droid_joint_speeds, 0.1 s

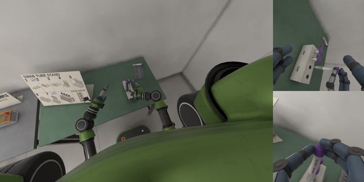R joints 5 -29 127 69 -65 2, 464 -103 213, 95 32 -5, 31 -88 36, 11, tips 0 -14 145, 12 10 145, -12 17 146. L joints -1 -31 131 96 -44 74, 442 75 226, 75 -48 -45, 17 -52 84, 93, tips 0 56 146, 12 -55 146, -12 -54 147. Torso joints 646. Base. Camera 89 -23 832, 42 -16 -89, -36 -93 0

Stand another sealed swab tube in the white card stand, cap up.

[0.00, 0.00, 0.00, 0.00, 0.00, 0.00, 1.00, 0.000, 0.000, 0.000, 0.000, 0.000, 0.000, 0.000, 0.000, 0.000, 0.00, 0.00, 0.00, 0.00, 0.00, 0.00, 0.27, 0.000, 0.000, 0.000, 0.000, 0.000, 0.000, 0.000, 0.000, 0.000, 0.000, 0.000, 0.000, 0.00]
